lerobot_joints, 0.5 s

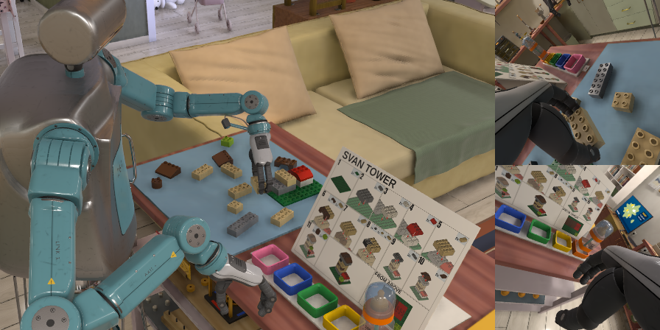R joints -3 60 -1 138 37 -77 42, 385 -321 947, 0 0 -100, 100 0 0, 57, tips 15 10 124, 21 83 125, 4 83 125. L joints 36 42 -28 86 81 -80 -61, 475 263 875, 0 0 -100, -20 98 0, 58, tips 15 -9 124, 21 -82 125, 4 -82 125. Torso joints 338. Base. Camera 308 -1316 1852, 7 86 -50, 100 -8 1
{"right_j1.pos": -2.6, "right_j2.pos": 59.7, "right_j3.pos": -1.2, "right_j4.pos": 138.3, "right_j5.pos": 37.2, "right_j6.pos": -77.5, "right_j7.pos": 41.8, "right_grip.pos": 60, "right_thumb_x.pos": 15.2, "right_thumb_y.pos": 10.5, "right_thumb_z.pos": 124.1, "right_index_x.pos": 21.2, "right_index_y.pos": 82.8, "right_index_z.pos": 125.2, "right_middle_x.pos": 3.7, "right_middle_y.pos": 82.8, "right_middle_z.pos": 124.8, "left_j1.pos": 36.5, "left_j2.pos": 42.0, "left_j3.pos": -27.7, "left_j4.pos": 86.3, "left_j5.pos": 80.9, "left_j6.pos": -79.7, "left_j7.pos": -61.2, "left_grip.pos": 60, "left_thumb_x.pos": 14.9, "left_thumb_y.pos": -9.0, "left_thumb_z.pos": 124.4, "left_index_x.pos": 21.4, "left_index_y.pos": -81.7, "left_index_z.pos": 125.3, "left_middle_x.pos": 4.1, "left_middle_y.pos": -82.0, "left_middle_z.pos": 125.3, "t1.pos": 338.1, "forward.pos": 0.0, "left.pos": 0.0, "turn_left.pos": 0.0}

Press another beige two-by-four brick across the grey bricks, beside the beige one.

{"right_j1.pos": -2.6, "right_j2.pos": 59.7, "right_j3.pos": -1.1, "right_j4.pos": 138.3, "right_j5.pos": 37.2, "right_j6.pos": -77.5, "right_j7.pos": 41.8, "right_grip.pos": 60, "right_thumb_x.pos": 15.4, "right_thumb_y.pos": 10.0, "right_thumb_z.pos": 124.1, "right_index_x.pos": 21.1, "right_index_y.pos": 82.9, "right_index_z.pos": 125.2, "right_middle_x.pos": 3.7, "right_middle_y.pos": 83.0, "right_middle_z.pos": 124.8, "left_j1.pos": 39.4, "left_j2.pos": 41.8, "left_j3.pos": -25.0, "left_j4.pos": 77.1, "left_j5.pos": 77.5, "left_j6.pos": -74.8, "left_j7.pos": -56.2, "left_grip.pos": 45, "left_thumb_x.pos": 15.9, "left_thumb_y.pos": -34.9, "left_thumb_z.pos": 120.5, "left_index_x.pos": 21.0, "left_index_y.pos": -66.8, "left_index_z.pos": 123.3, "left_middle_x.pos": 4.2, "left_middle_y.pos": -71.9, "left_middle_z.pos": 123.4, "t1.pos": 338.1, "forward.pos": -0.1, "left.pos": 0.1, "turn_left.pos": 0.0}
